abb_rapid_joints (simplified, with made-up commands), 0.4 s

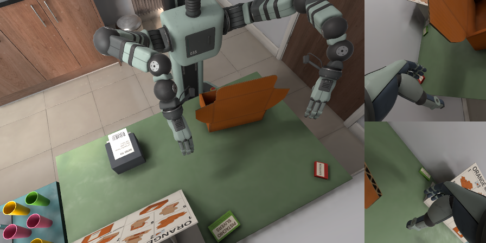R joints 145 37 48 94 58 -12 -36, 567 -243 138, 0 0 -100, 100 2 0, 72, tips 12 -3 104, 18 82 105, 3 81 105, -11 82 102. L joints 127 39 62 70 52 -33 -93, 613 230 126, 8 2 -100, -68 74 -4, 74, tips 12 4 104, 18 -83 105, 3 -82 105, -11 -82 102. Torso joints 517. Base. Camera 894 -317 821, -50 11 -86, 35 93 -9
T_ROB_R: MoveAbsJ [144.5,37.1,48.2,94.0,57.7,-12.1,-35.7], v10, fine, tool0;
T_ROB_R: g_MoveTo 72.1;
T_ROB_R: Set_thumb [12.3,-2.9,104.4];
T_ROB_R: Set_index [17.5,82.2,105.5];
T_ROB_R: Set_middle [3.0,81.4,105.2];
T_ROB_R: Set_ring [-11.0,82.1,102.2];
T_ROB_L: MoveAbsJ [126.9,38.6,61.8,70.0,52.0,-33.0,-92.6], v10, fine, tool0;
T_ROB_L: g_MoveTo 74.0;
T_ROB_L: Set_thumb [12.4,4.1,104.3];
T_ROB_L: Set_index [17.9,-82.8,105.2];
T_ROB_L: Set_middle [3.3,-82.1,105.4];
T_ROB_L: Set_ring [-10.9,-82.5,102.4];
Set_torso [517.1];
Set_base [0.0,0.0,0.0];

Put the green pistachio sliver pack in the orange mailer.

T_ROB_R: MoveAbsJ [131.1,22.7,46.4,67.9,47.8,-20.1,-44.6], v300, fine, tool0;
T_ROB_R: g_MoveTo 72.0;
T_ROB_R: Set_thumb [12.4,-2.5,104.4];
T_ROB_R: Set_index [17.5,81.5,105.5];
T_ROB_R: Set_middle [3.0,81.2,105.2];
T_ROB_R: Set_ring [-11.0,81.8,102.2];
T_ROB_L: MoveAbsJ [120.4,24.0,56.6,46.1,49.9,-42.4,-89.6], v300, fine, tool0;
T_ROB_L: Set_index [17.9,-82.8,105.3];
T_ROB_L: Set_middle [3.4,-82.3,105.4];
T_ROB_L: Set_ring [-10.9,-82.7,102.3];
Set_base [0.1,-0.1,0.0];
